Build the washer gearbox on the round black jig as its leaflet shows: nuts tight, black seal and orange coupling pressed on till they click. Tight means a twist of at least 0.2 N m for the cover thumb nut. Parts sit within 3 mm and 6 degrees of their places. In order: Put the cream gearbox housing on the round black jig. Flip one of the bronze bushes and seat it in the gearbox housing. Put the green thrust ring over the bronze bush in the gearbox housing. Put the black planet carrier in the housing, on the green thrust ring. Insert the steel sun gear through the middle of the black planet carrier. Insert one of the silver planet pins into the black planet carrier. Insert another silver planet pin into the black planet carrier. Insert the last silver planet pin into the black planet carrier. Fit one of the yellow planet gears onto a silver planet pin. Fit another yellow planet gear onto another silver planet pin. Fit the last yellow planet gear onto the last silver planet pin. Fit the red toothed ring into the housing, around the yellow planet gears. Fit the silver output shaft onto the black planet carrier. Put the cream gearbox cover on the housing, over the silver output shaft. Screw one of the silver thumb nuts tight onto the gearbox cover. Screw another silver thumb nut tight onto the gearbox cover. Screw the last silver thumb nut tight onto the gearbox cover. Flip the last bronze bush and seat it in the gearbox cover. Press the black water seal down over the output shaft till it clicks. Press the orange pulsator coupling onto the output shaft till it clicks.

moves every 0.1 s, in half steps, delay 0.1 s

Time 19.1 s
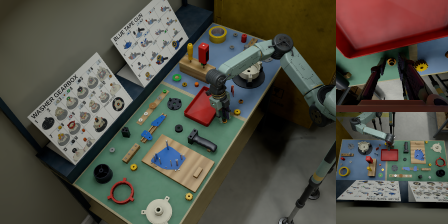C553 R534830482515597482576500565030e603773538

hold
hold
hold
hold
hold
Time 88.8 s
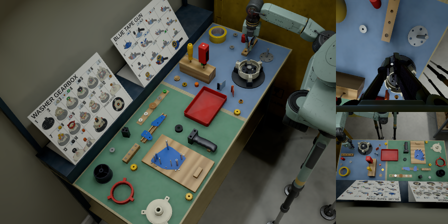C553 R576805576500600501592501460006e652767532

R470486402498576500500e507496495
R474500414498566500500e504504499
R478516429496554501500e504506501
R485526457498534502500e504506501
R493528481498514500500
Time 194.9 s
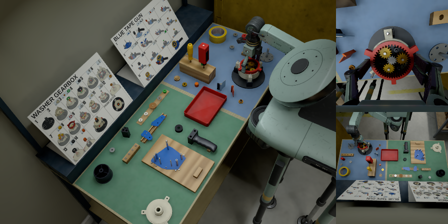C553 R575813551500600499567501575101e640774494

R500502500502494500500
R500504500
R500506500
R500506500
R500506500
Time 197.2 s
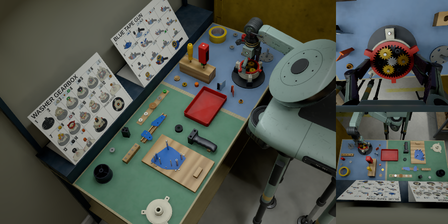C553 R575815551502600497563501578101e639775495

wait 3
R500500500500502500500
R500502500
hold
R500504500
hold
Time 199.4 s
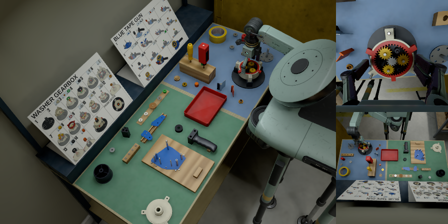C553 R575814551503600498564500577108e639775495

R500472500
R500476500
R500486500
hold
hold
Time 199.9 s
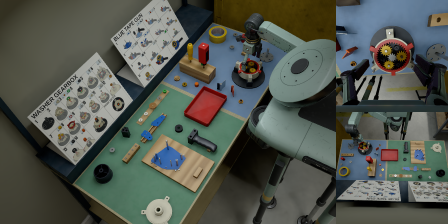C553 R575809551503600498564500577108e638772495

R515492517500500500460
R534484538500500500460
R557484560500500502460
R572490577502500502460
R582498589504500503460
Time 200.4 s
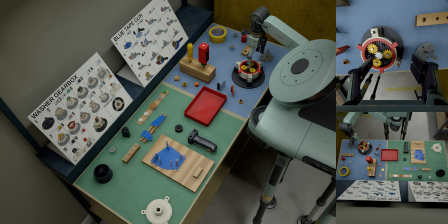C553 R583806561502600497564501577089e637772496

R586506592504500501460
R580512587504500501460
R567512572504500501464
R544516548
R522522524
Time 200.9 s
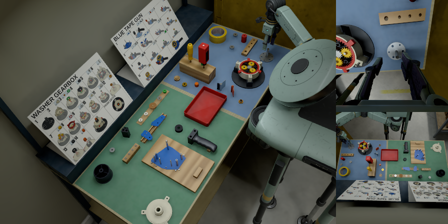C553 R603808582499600499564502577044e633775502

R507516509
hold
hold
hold
hold
hold
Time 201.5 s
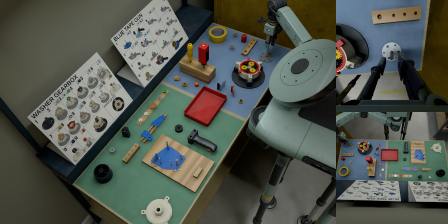C553 R605810584500600500564500577030e633777503

hold
R500508498
R500518498
R500528498e507500493
R498534498e505490493
R500534500
R500532500
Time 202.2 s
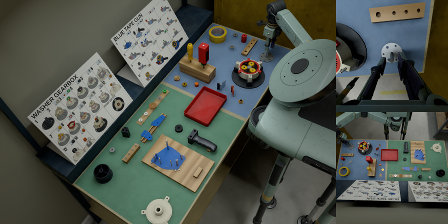C553 R605816584500600500564500577030e634777502

R500526500
R500514500
R500506500
hold
hold
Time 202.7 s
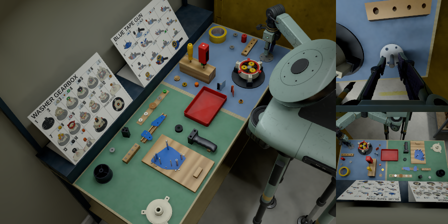C553 R605821584500600500564500577030e636779501

hold
R500500500500500500470
hold
hold
hold
hold
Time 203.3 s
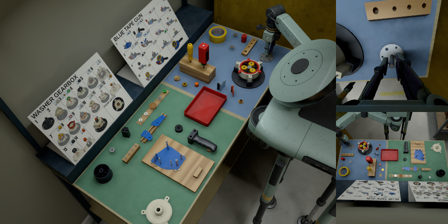C553 R605821584500600500564500577015e636779501

hold
hold
hold
R497488495
R490468488
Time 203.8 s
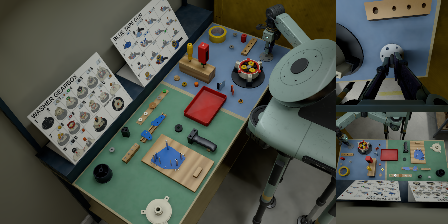C553 R605821584500600500564500577010e636779501

R478444476500498500500
R464424461
R452414449500498500500
R443410441500498500500e494466487
R435428432498496500500e499486492
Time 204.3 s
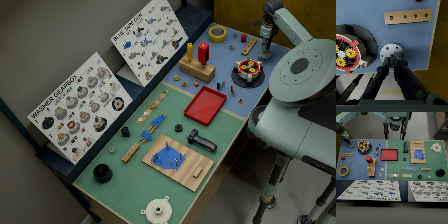C553 R597806576500600501563500578009e635771498

R426460420
R425484418498496502500
R430494423e507506495
R447504442498498502500e503514505
R467518466e504512503
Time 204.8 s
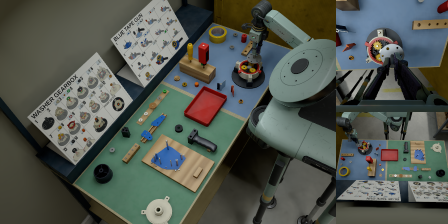C553 R579796556500600501560499580009e636768495

R486518485
hold
hold
hold
hold
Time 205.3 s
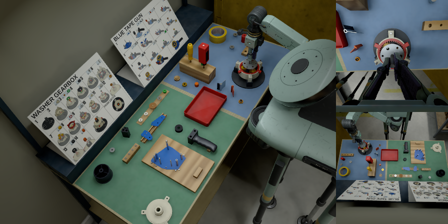C553 R575799551500600500560501580009e637770495

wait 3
R500502500500498500500
R500504500500494500500
R498506500500492500500
R498506500500492500500e501494496
R500506500500492500500e502486490
R500504498500492500500e502484488
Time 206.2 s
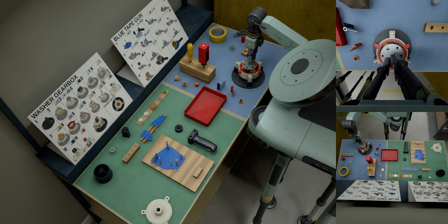C553 R574800551500600499556501583009e637770495

R500506498502494500500e501492492
R500506500502496500500e501498496
R502506500
R500506500
R500508500
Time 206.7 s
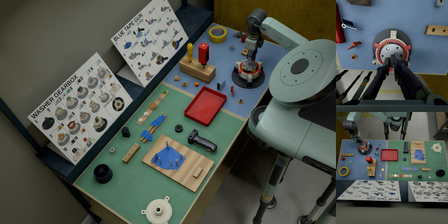C553 R575802551500600500552500586009e638769493

R500508500
R500506500
hold
hold
R500498500
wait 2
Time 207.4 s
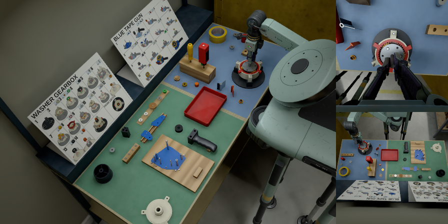C553 R575803551500600500552500586009e638769493

hold
R500500500500500500515
hold
hold
hold
hold
